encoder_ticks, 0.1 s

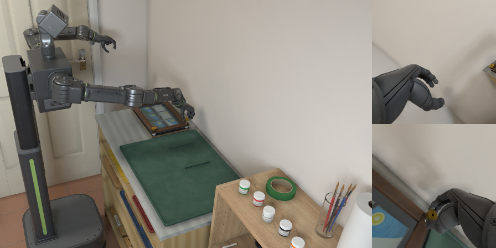R joints 81 16 -103 43 72 -41 40, 729 -150 911, 0 0 -100, 100 2 0, 18, tips 12 23 104, 20 53 106, 5 54 105, -8 36 47, -18 35 43. L joints 91 101 -80 133 54 -51 50, 461 390 1158, 42 4 -91, -90 -8 -42, 33, tips 13 -16 104, 20 -62 106, 5 -62 105, -8 -34 56, -18 -33 50. Torso joints 769. Base. Camera -143 -1773 2000, 40 75 -52, 90 -44 6
2966,2228,872,2534,2862,1582,2502,18,12,23,104,20,53,106,5,54,105,-8,36,47,-18,35,43,3087,3202,1137,3564,2662,1465,2622,33,13,-16,104,20,-62,106,5,-62,105,-8,-34,56,-18,-33,50,769,0,0,2048

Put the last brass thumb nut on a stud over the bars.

2966,2229,873,2532,2864,1583,2498,3,13,34,101,19,47,104,5,48,103,-8,36,47,-18,35,43,3087,3202,1137,3564,2662,1465,2622,33,13,-16,104,20,-62,106,5,-62,105,-8,-34,56,-17,-33,50,769,0,0,2048
